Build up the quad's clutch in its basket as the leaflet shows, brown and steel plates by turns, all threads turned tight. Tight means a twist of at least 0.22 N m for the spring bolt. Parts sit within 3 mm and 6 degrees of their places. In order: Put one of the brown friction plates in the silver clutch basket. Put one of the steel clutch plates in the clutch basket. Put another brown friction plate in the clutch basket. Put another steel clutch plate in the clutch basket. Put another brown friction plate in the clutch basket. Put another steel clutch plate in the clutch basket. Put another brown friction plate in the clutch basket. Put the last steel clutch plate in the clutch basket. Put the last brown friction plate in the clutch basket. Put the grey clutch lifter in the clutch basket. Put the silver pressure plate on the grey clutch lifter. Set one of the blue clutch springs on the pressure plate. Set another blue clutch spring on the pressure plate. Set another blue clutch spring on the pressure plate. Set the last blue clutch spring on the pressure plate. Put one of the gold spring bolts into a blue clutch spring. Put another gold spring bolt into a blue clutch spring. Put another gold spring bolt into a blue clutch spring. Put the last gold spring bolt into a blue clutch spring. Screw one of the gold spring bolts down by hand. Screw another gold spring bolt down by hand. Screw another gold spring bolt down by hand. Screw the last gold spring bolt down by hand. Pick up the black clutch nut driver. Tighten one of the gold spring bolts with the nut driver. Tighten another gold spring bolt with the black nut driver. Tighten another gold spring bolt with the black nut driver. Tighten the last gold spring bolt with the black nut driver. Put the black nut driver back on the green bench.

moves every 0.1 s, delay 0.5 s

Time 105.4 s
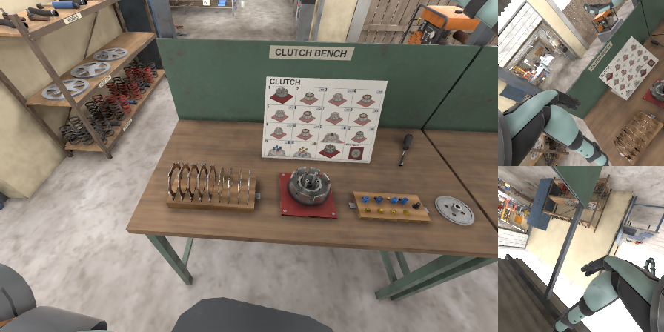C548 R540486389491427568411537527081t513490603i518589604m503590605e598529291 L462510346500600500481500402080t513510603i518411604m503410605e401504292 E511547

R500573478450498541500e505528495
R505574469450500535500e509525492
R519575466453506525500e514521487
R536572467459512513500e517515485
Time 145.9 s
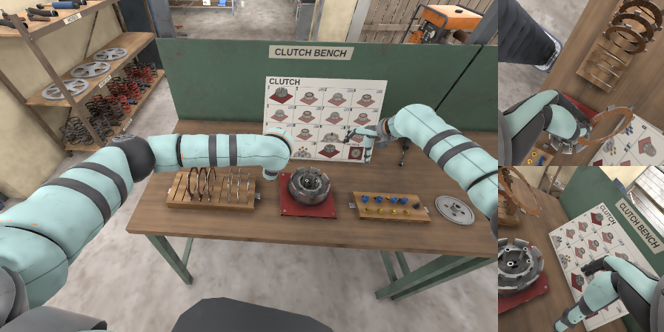C548 R588623378500600500461500592081t513490603i518589604m503590605e605574285 L522624364528540587511408538000t514468604i515457605m505462552e444576322 E511547

L517515498507514493500
L513515498505511495500
L508517499504508496500
L503518500
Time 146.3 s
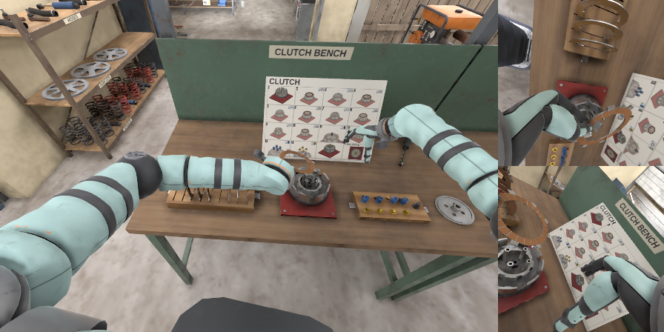C548 R588623378500600500461500592081t513490603i518589604m503590605e604574285 L536632362559519579511402516000t514468604i515457605m505462552e445584318 E511547

L500516499501501499500
L498511499
L498505500
hold
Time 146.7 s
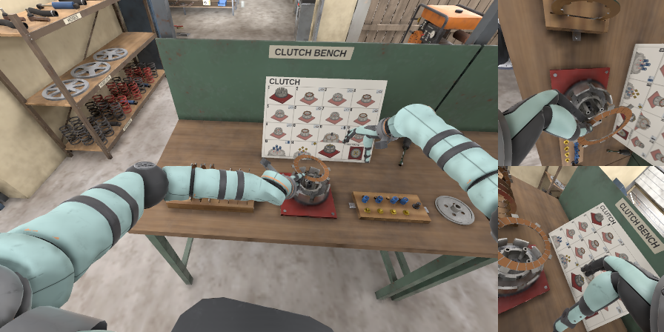C548 R588623378500600500461500592081t513490603i518589604m503590605e604574285 L545638360574507567505400505000t514468604i515457605m505462552e448589316 E511547

L499500499
hold
hold
L498498499
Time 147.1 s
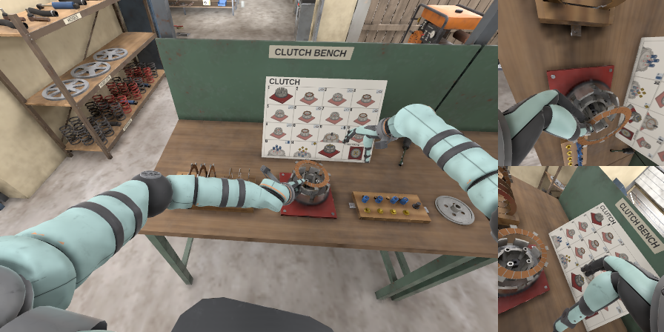C548 R588623378500600500461500592081t513490603i518589604m503590605e604574285 L546645361576505565504400503000t514468604i515457605m505462552e449593313 E511547

hold
hold
hold
hold
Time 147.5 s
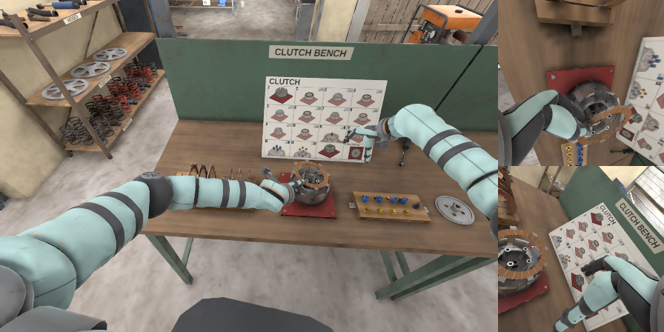C548 R588624378500600500461500592081t513490603i518589604m503590605e604574285 L546646361576505565504400503000t514468604i515457605m505462552e450593313 E511547

hold
L498498499
hold
hold
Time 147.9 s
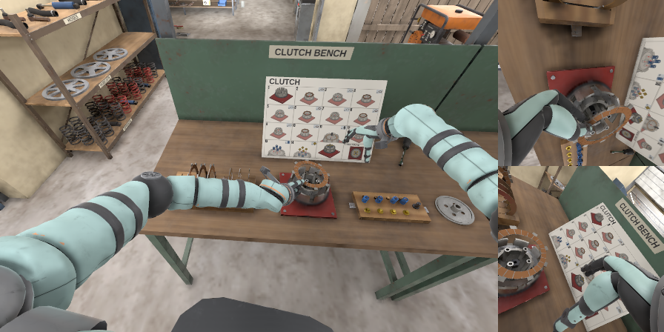C548 R588624378500600500461500592081t513490603i518589604m503590605e604574285 L545646361576505565504400503000t514468604i515457605m505462552e450593313 E511547

hold
hold
hold
hold
L499503499498503500500
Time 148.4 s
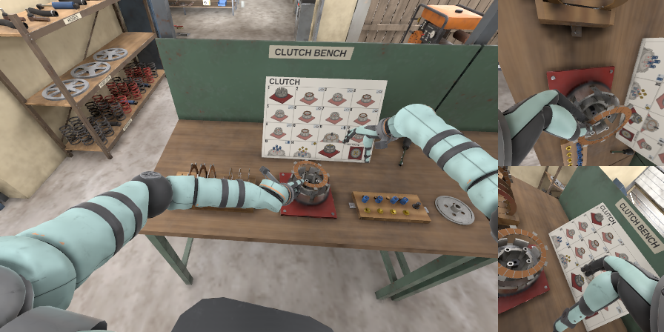C548 R588624378500600500461500592081t513490603i518589604m503590605e604574285 L545646361576505565504400503000t514468604i515457605m505462552e449593313 E511547

L499507499496506499500
L498508500496506499500
L498507500496505499500
L498506500497503499500
L498506500499502499500
